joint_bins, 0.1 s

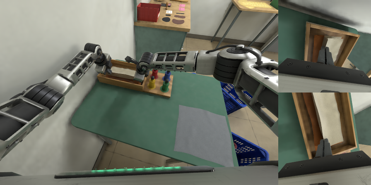R joints 75 13 -103 69 -117 47 -7, 578 -4 68, 42 23 -88, 89 -29 35, 2. L joints 53 14 -41 52 -141 71 -88, 635 174 65, 33 -11 -94, 89 -29 35, 2. Torso joints 478. Base. Head -2 54. Camera 113 -2 541, 59 -2 -81, -3 -100 0

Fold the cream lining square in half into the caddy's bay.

126 127 128 127 127 127 129 5 126 129 128 129 128 128 128 1 128 128 128 128 128 128
